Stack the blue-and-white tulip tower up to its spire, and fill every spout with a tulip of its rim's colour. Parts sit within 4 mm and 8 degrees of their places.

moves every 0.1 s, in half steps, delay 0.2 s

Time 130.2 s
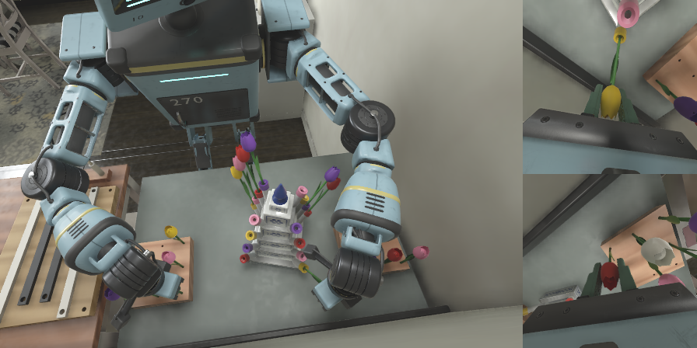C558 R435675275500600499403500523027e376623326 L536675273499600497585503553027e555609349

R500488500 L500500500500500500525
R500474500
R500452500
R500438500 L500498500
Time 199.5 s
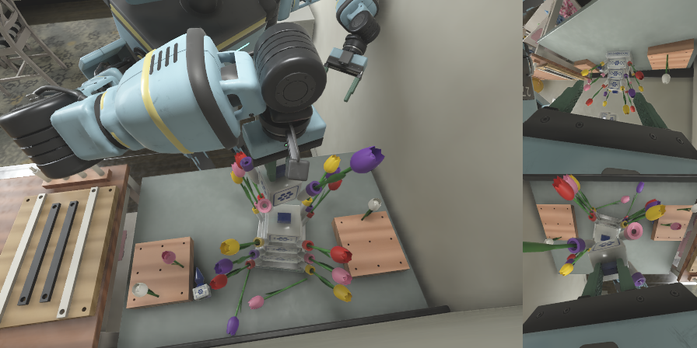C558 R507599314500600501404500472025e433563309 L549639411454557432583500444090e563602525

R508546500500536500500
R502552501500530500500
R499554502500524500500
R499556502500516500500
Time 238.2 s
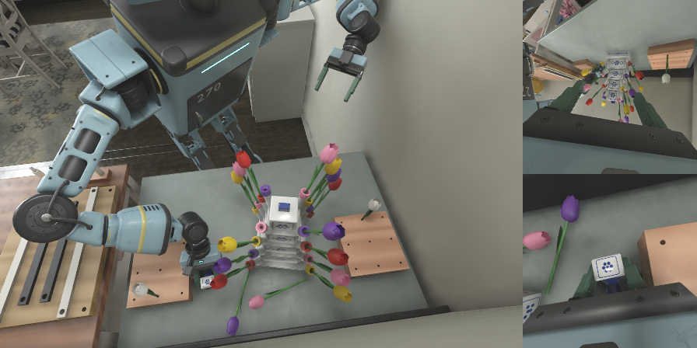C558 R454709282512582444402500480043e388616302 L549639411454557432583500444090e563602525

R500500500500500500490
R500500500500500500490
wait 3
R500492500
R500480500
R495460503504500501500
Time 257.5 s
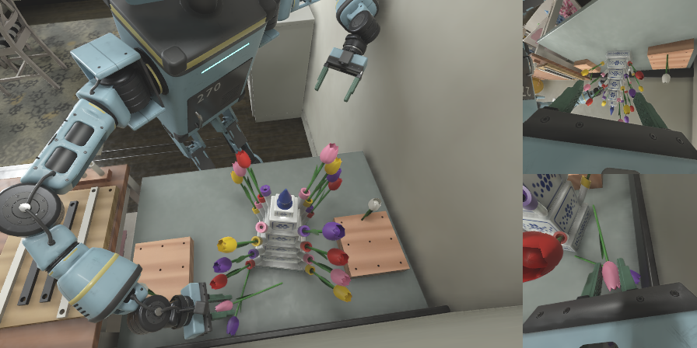C558 R471687267571569512527489404027e381606303 L549639411454557432583500444090e563602525

R443442481490512499500
R448436478489512501500
R449438481491510503500
R455434484490508505500
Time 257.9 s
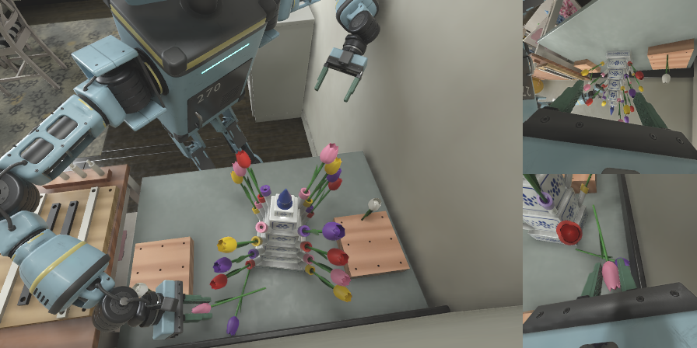C558 R459675263573569501519481404027e366604310 L549639411454557432583500444090e563603525

R459434490489504507500
R471446493491502508500
R485462495494500507500
R494480498
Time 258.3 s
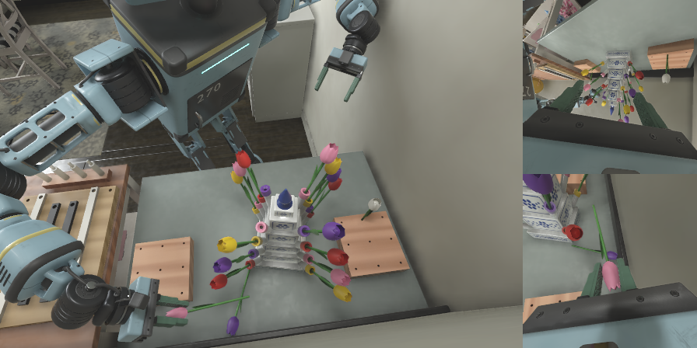C558 R449661260570571492516474405027e356604317 L549639411454557432583500444090e563603525

hold
hold
hold
hold
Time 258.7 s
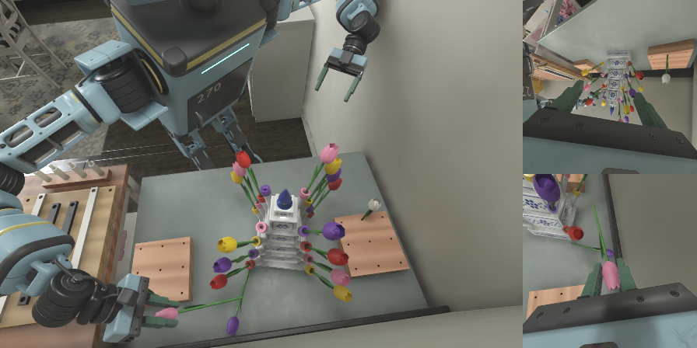C558 R448658260568573491516473405027e356604318 L549639411454557432583500444090e563603525

hold
R502502501
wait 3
R498484499494500500500
R499464498487498500500
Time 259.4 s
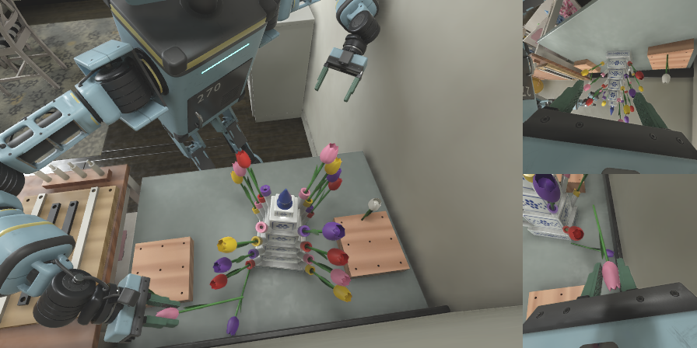C558 R448658260568573491516473405027e356604318 L549639411454557432583500444090e563603525

R497438495477496501500
R495420494468494501500
R492410493466492502500
R488410492467488505500
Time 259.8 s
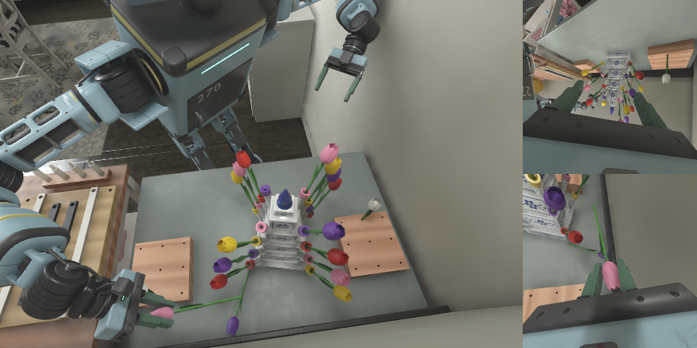C558 R447646259568571481519458411027e352605321 L549639411454557432583500444090e563603525

R484416491469484505500
R481422492469480505500
R480432496470478508500
R478440498472476508500e501504502
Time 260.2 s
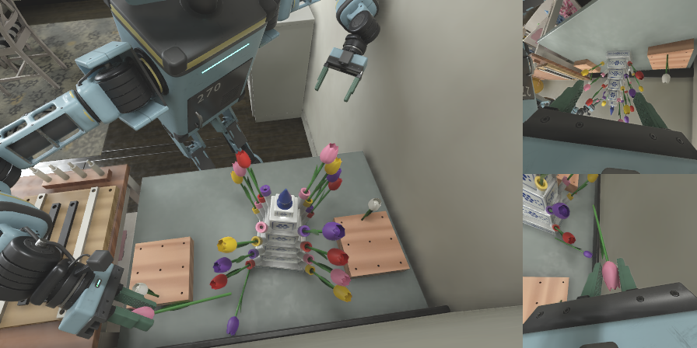C558 R443628258568568472530439426027e350605324 L549639411454557432583500444090e563603525

R477448499476474510500e500504500
R480454502476472511500e502502499
R485462508478472512500
R490462514478472510500
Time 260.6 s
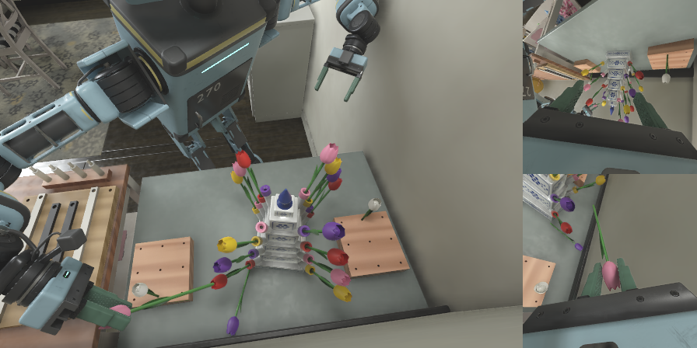C558 R439616258568567472547430446027e349606324 L549639411454557432583500444090e563602525

R494466521480472511500
R500466527480472511500
R509466532480470511500
R514466536478470510500
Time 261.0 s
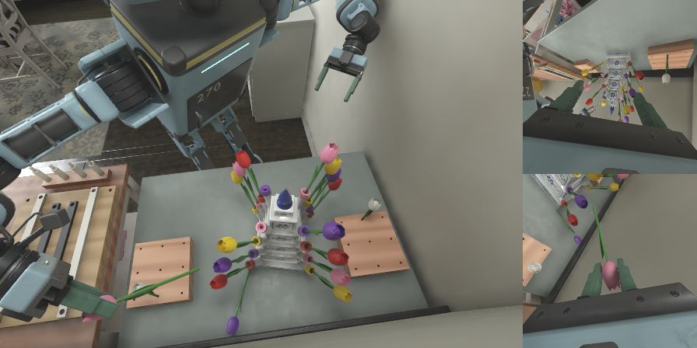C558 R437609262568569475562428469027e350605324 L549639411454557432583500444090e563602525

R521466540479470508500
R529466544479470508500
R536468546479470506500
R544468549478470504500
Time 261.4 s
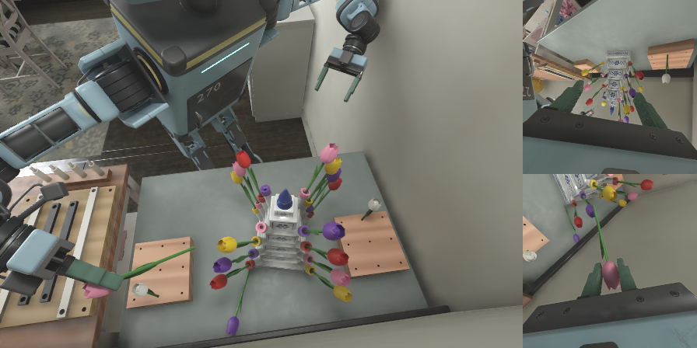C558 R441601271568570479571429496027e351603322 L549639411454557432583500444090e563602525

R552468551478470504500
R560468549476472503500
R569472548476472503500
R571478542474474503500
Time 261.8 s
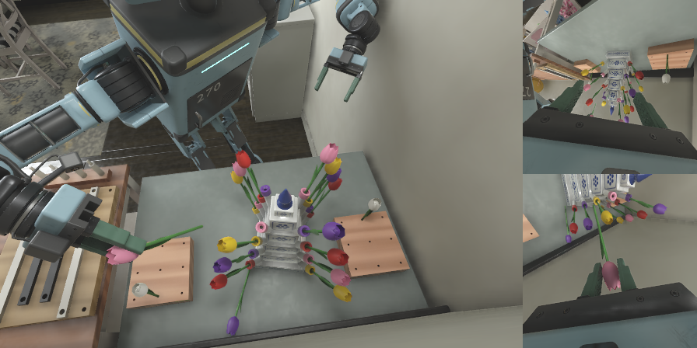C558 R452594281570569482571434524027e355599318 L549639411454557432583500444090e563602525

R567484533472474502500
R567490526471476500500
R571498519471478500500
R575504514471480500500e539472480
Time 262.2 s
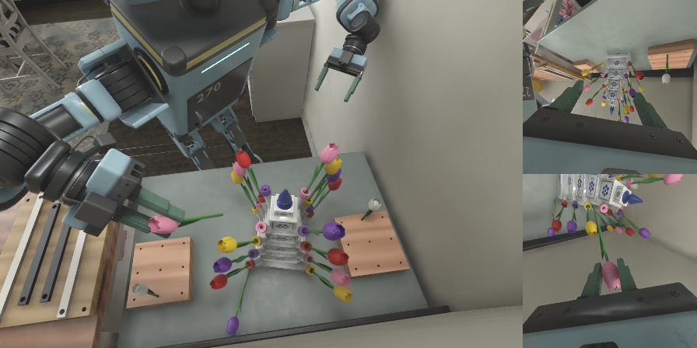C558 R467591289572566482565442549027e363594313 L549639411454557432583500444090e563602525

R568510510475484501500
R556512508477488499500
R538512505486492498500
R523508501492494498500
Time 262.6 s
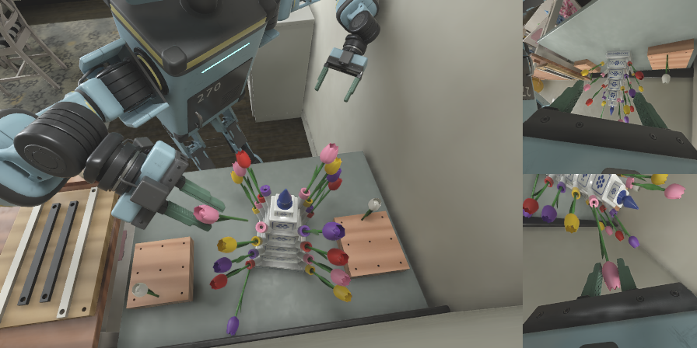C558 R481592291574563478559454567027e370589309 L549639411454557432583500444090e563602525

hold
R502502499498500499500
R500500500
hold
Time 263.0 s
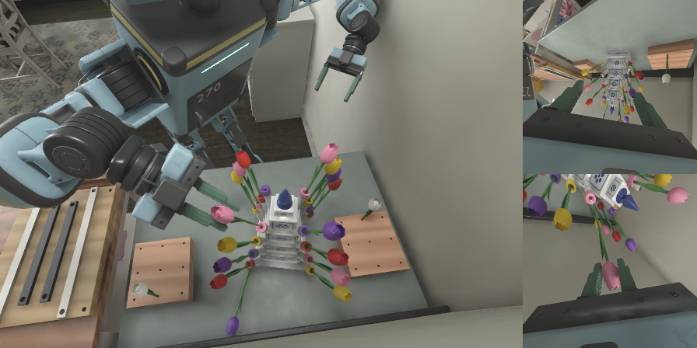C558 R485593291576561477556456570027e372589308 L549639411454557432583500444090e563602525

hold
hold
R498498499
hold
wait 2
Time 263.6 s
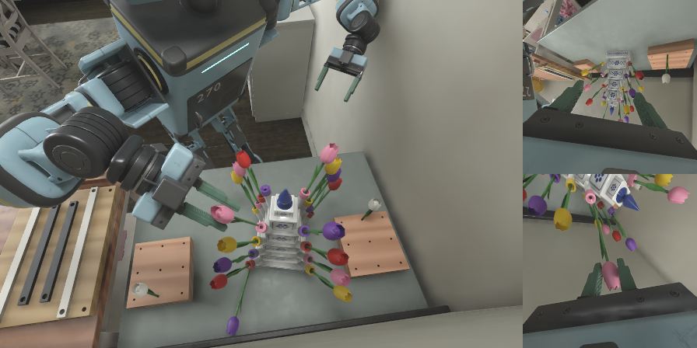C558 R484593291576561477556456570027e371589308 L549639411454557432583500444090e563602525

R500504500
R501510502
R503518505499500502500
R505522506
R505524506
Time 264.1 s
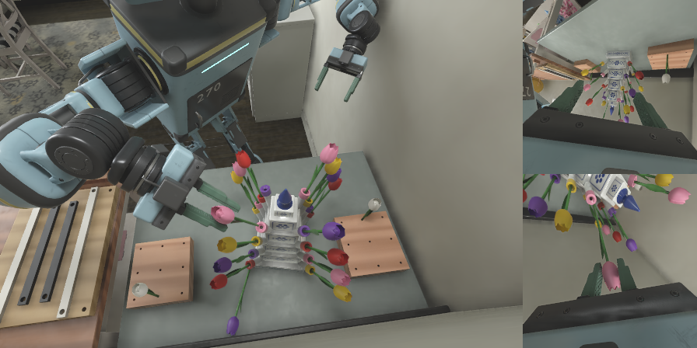C558 R485595292575562477557457570027e371589308 L549639411454557432583500444090e563602525

R505524506
R507526506
R508526509
R508530507
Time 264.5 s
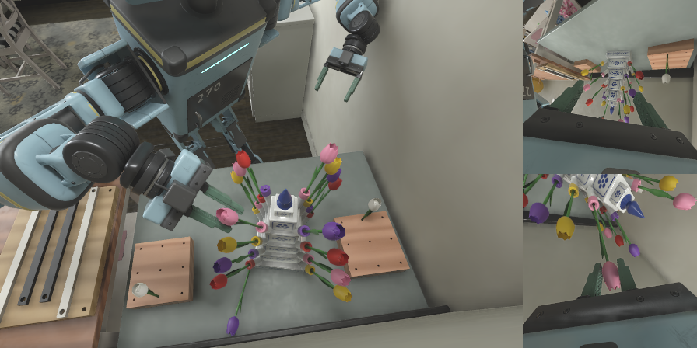C558 R486601293575562477557457570027e371591308 L549639411454557432583500444090e563602525

R508532509
R510534509
R508530507
R507522506
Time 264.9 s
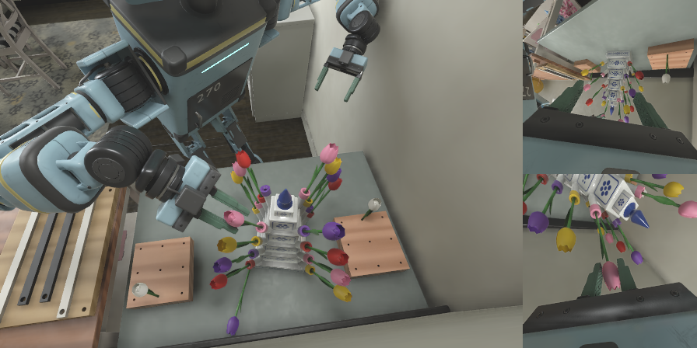C558 R488607295575562477557457570027e372592307 L549639411454557432583500444090e563602525

R503512503
hold
R500502500
hold
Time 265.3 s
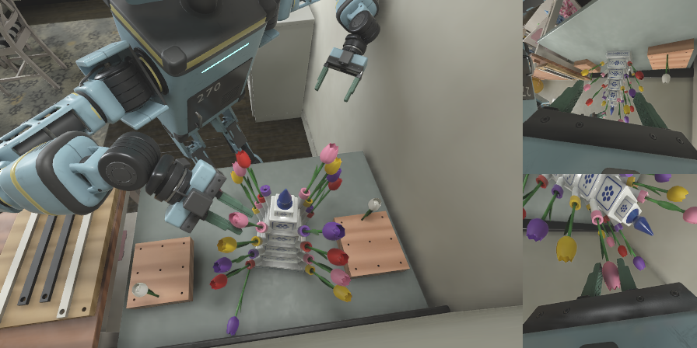C558 R489610295575562477557457570027e372593307 L549639411454557432583500444090e563602525

hold
R500496500498500499523
R498494499
R491490502500500500500
R482484505
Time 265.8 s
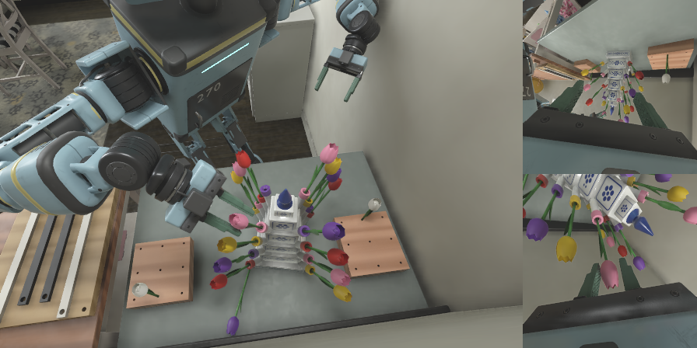C558 R489610295575561476557458571048e372593307 L549639411454557432583500444090e563602525

R466474509502500501500
R453468511503502503500
R442476506508506507500
R437490500516508511500
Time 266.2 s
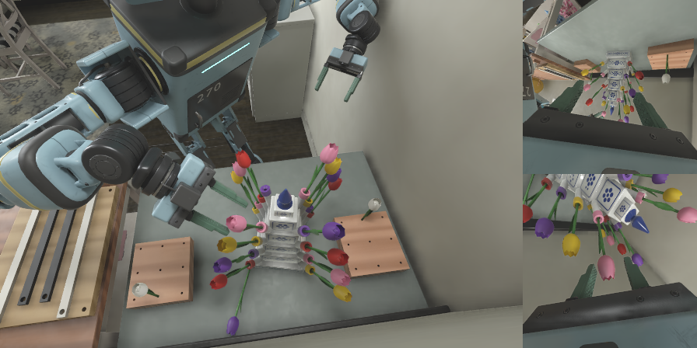C558 R482605297575562477558457570050e367594310 L549639411454557432583500444090e563602525

R439504494523512513500
R440516490526514516500
R441522487528516519500
R443522487528516519500
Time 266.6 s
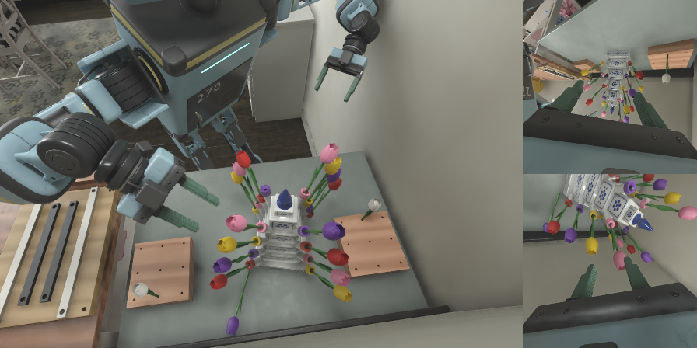C558 R469605296567572481567453558050e361596314 L549639411454557432583500444090e563602525

R443522487528516519500
R443522487528514519500
R445522488526514518500
R449520489524514518500
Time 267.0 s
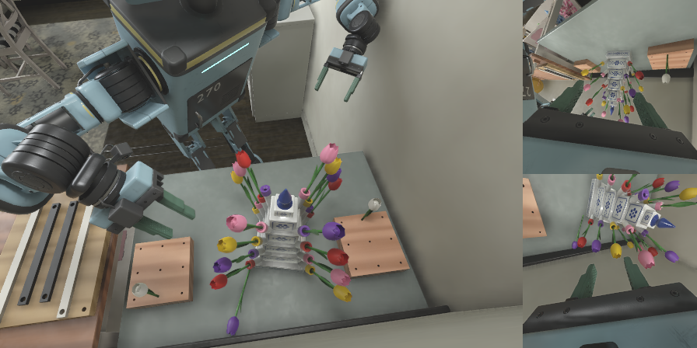C558 R456610294555583491579453539050e359598315 L549639411454557432583500444090e563602525

R462514493519510514500
R476510495514512508500
R489506497520530504500
R494502498529554502500
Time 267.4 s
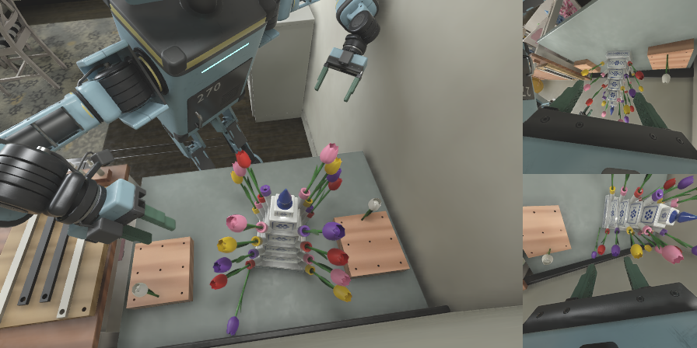C558 R448613292546589499586456525050e358598316 L549639411454557432583500444090e563602525

R500500500537574501500
R502500501542586500500
R500500500546592501500
R500500500546592501500
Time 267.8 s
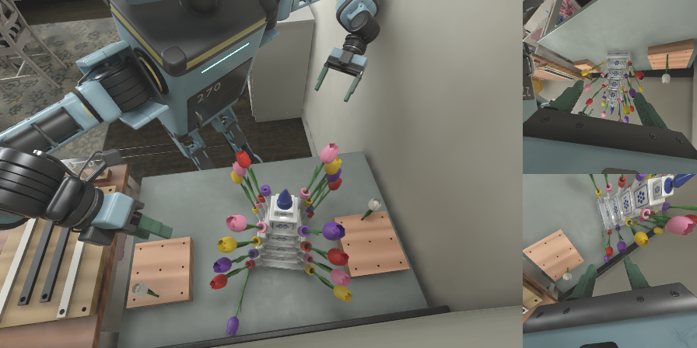C558 R447614292545589500585457469050e358598316 L549639411454557432583500444090e563602525

R500500500546594499500
R500500500546594499500
R500500500546592499500
R500498500546592501500
